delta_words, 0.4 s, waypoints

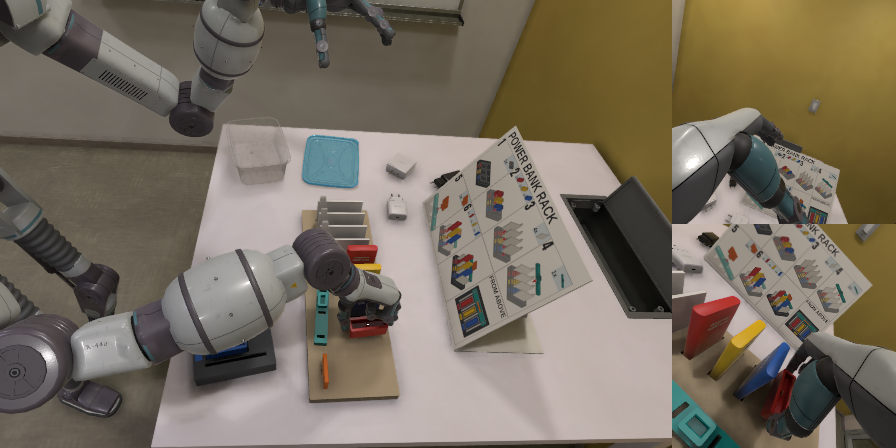R 147 806 459, 3 99 -13, 98 -1 17, 49, tips 21 10 153, 21 105 155, 9 54 82. L 75 383 810, 52 53 -67, -85 22 -48, 119, tips 21 14 152, 30 -130 154, 6 -130 154. Base. Camera 876, 7 74 67, 100 -10 0

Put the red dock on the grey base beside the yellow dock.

R left 41 up 78 away 8 tipnear 1 ccw 1 tipright 1 close 15t501520499i502481499m500501497 L right 0 B500500500
